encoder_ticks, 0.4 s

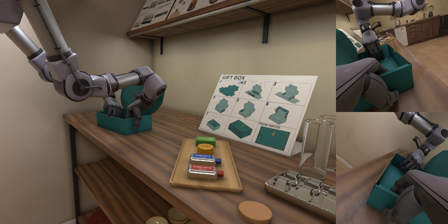R joints 19 -9 81 33 -101 -76, 466 -84 31, -11 7 -99, 4 100 6, 21, tips 15 26 123, 22 61 125, 5 64 124, -13 68 121, -31 62 110. L joints 32 0 56 46 -106 -79, 469 137 21, -37 -12 -92, 2 99 -14, 6, tips 17 -38 122, 21 -59 125, 5 -59 124, -12 -57 120, -31 -61 109. Torso joints 659. Base. Camera -101 -837 266, 72 67 -18, 69 -73 1
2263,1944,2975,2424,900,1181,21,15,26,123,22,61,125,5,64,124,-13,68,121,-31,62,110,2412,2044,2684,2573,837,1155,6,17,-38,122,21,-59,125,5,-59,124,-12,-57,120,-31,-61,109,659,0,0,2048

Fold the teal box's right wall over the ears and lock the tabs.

2250,1954,2985,2432,904,1175,5,16,42,119,21,50,122,5,60,123,-13,67,121,-31,59,109,2414,2045,2634,2577,847,1160,0,18,-45,119,21,-56,125,5,-58,124,-14,-76,127,-31,-61,109,657,0,0,2048
